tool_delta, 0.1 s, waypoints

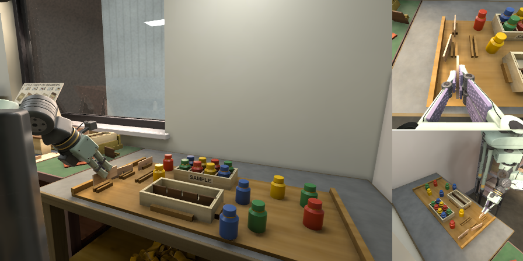R -283 232 600, 26 74 62, 92 0 -39, 4. Base. Camera 310, 0 17 99, 100 -2 0

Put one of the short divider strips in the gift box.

R516564499499500501496 B500500500
